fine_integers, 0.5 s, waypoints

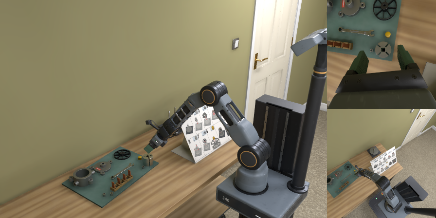R 145 -563 130, 25 -60 -76, -92 -39 0, 74. Base. Camera 1205 563 1097, -65 -63 -43, -69 73 -2
14516,-56289,13024,21986,-14547,8043,7400,0,0,0

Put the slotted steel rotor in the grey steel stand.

15711,-58429,6904,21998,-14552,8032,7400,8,0,1
